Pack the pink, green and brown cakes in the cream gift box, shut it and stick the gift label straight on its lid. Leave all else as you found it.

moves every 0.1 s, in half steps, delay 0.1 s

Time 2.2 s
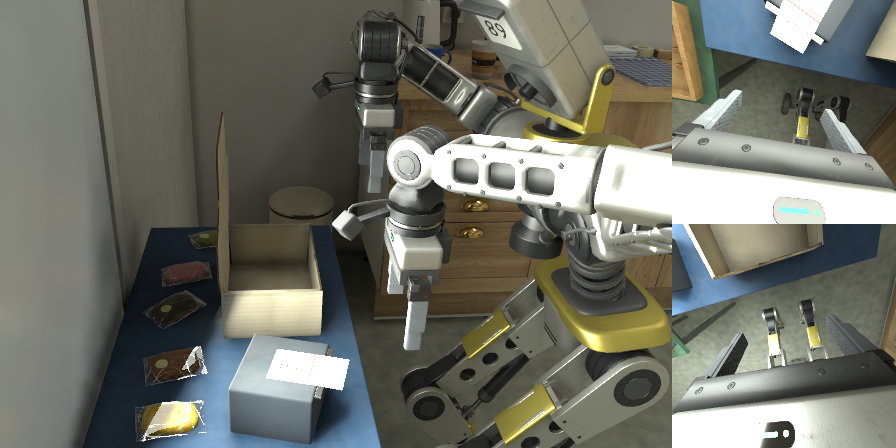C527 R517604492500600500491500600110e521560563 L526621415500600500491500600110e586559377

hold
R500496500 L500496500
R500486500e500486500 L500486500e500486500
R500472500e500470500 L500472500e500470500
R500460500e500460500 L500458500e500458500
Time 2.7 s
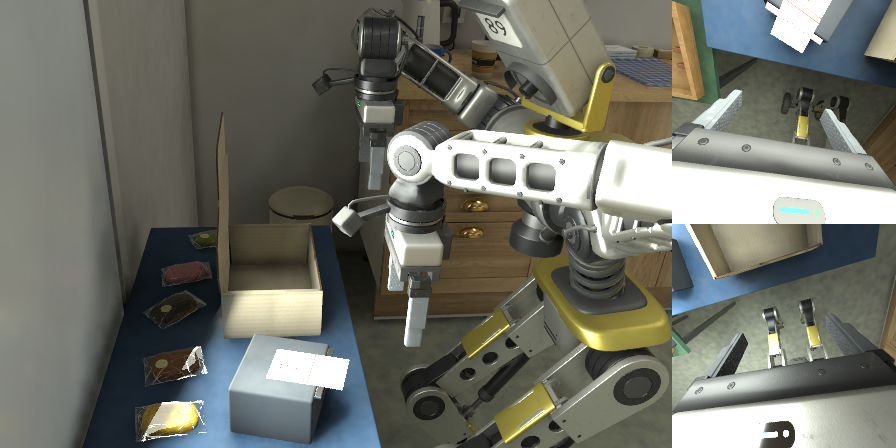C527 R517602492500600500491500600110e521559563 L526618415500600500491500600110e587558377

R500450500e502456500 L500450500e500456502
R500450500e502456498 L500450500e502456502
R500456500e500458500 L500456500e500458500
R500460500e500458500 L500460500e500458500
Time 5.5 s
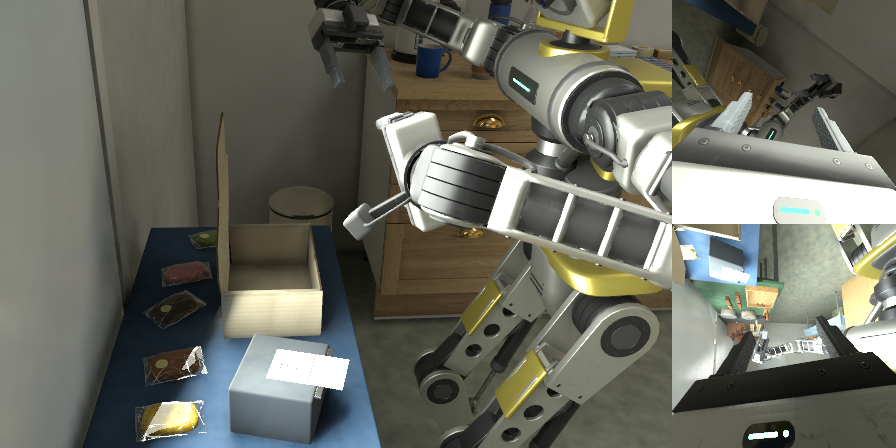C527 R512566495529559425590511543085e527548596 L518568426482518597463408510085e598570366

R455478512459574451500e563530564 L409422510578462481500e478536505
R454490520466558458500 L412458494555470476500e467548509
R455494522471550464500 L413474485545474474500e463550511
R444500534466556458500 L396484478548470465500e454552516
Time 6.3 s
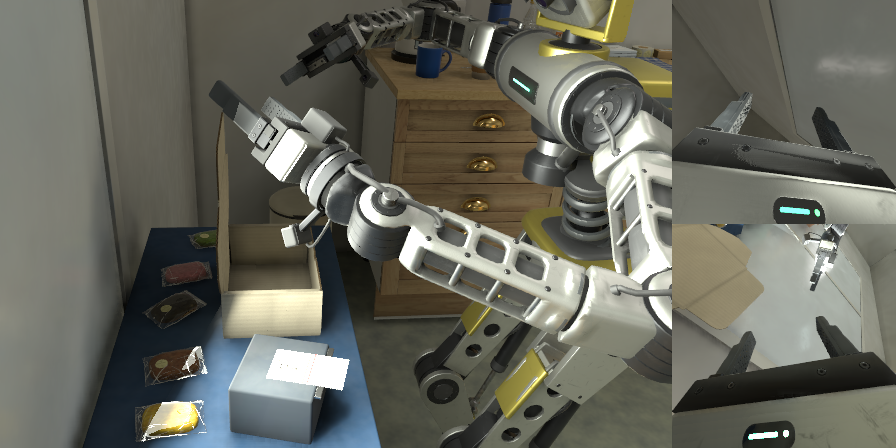C527 R486564510457507410569438462085e551560618 L471553421426464557452469418085e582589371

R424524579454576440500 L401590481525464434500
R433538588455576437500e506488501 L420620489515466429500e455448498
R453556599457576433500 L432640491508468424500e448452505
R471572611458576429500 L443654496505470421500e437458515
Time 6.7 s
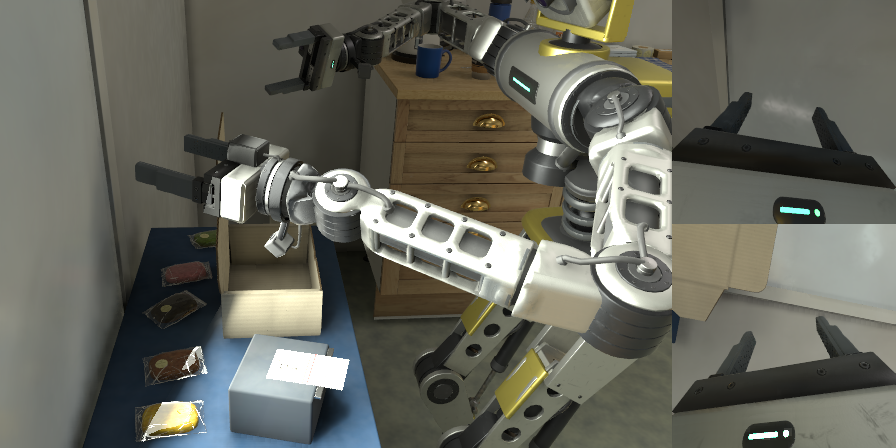C527 R472570527418510443511406468085e555555619 L451574418405498531469505405085e571583373

R484582619458578425500 L469646496501472415500e438456518
R496588622456580425500 L507632495496476410500
R514590617458582425500 L572608494488486399500
R537588610462584424500 L628588495485494389500
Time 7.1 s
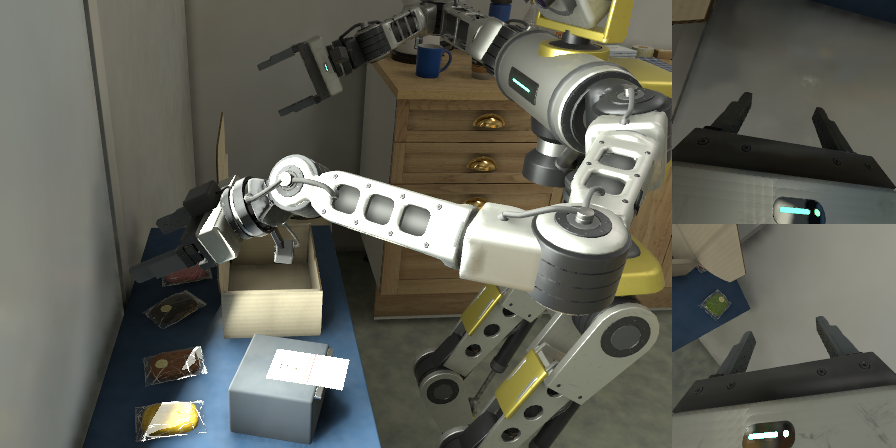C527 R470588553413547485452413512085e558556620 L448604417419557513494515401085e558574377

R573584595467586424500e500490500 L661568494485500387500
R606580583473586421500e502492500 L663554494484502393500
R625578574477586420500e506498501 L626536493487502417500
R632574567477586420500e515510506 L582522495493500445500
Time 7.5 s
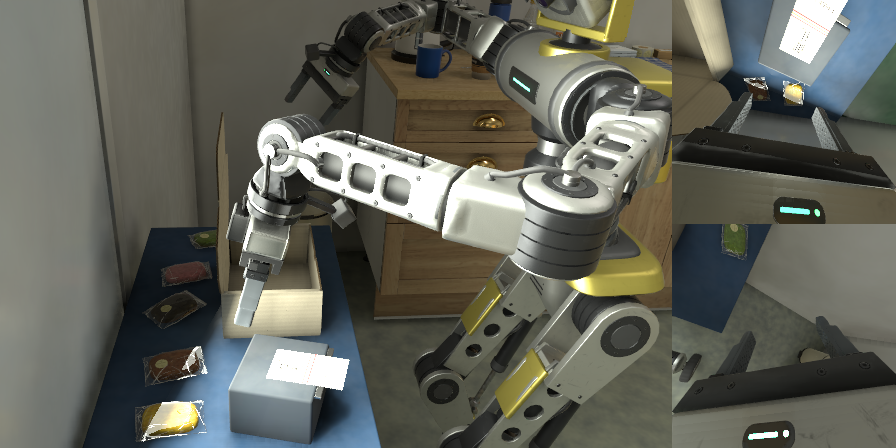C527 R488606572453587513438456565085e559555621 L479617415482598503502503400085e553567379

R631568561477584422500e523518509 L540510497496500472500
R622560554480578428500 L514502500
R592544540487560445500
R558528524491540465500
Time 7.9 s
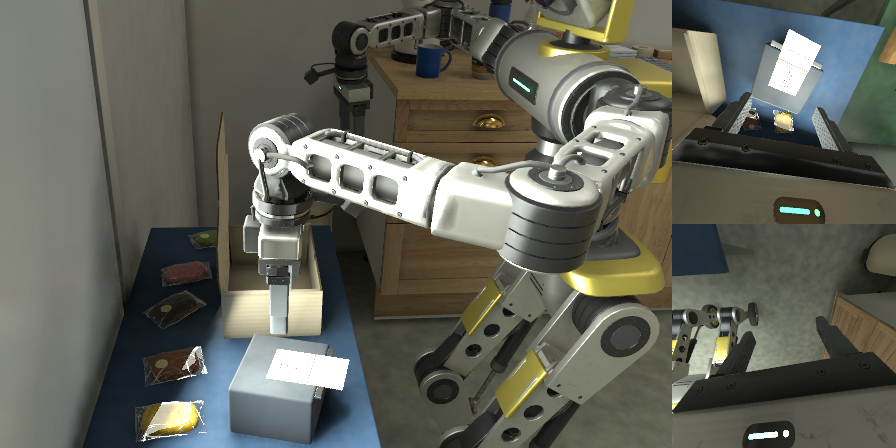C527 R514620584512599509475495597085e564559623 L487619415500600500502500400085e551566380

R526514513496520482500
R507504505
hold
hold
